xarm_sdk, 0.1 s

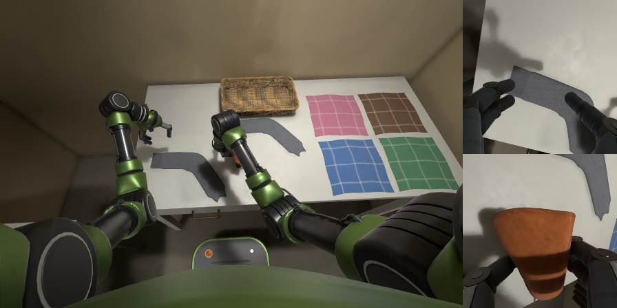R 511 -53 888, 7 -49 -87, 12 -86 49, 28, tips 0 -21 145, 12 24 147, -12 23 146. L 583 281 927, 0 0 -100, 25 -97 0, 65, tips 0 42 146, 12 -40 147, -12 -40 147. Base. Head -3 62. Camera 99 -2 1663, 47 -3 -88, -5 -100 0
right.set_servo_cartesian([511.0, -53.3, 887.6, 150.3, 0.0, 8.1])
right.set_gripper_position(188)
right.move_thumb(0.0, -21.4, 145.4)
right.move_index(11.5, 23.9, 146.6)
right.move_middle(-11.5, 23.3, 146.1)
left.set_servo_cartesian([583.5, 280.8, 926.6, 179.8, -0.1, 14.5])
left.set_gripper_position(438)
left.move_thumb(0.0, 41.7, 145.7)
left.move_index(11.5, -40.3, 147.0)
left.move_middle(-11.5, -40.4, 146.7)
base.move(0.0, 0.0, 0.0)
head.move(-3.0, 62.0)

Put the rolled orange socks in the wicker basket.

right.set_servo_cartesian([514.1, -49.4, 904.4, 145.7, -0.1, 6.1])
right.set_gripper_position(182)
right.move_thumb(0.0, -20.8, 145.3)
right.move_middle(-11.5, 22.8, 146.0)
left.set_servo_cartesian([583.4, 280.6, 926.6, 179.8, -0.1, 14.5])
left.set_gripper_position(440)
left.move_thumb(0.0, 42.0, 145.7)
left.move_index(11.5, -40.7, 147.0)
left.move_middle(-11.5, -40.5, 146.7)
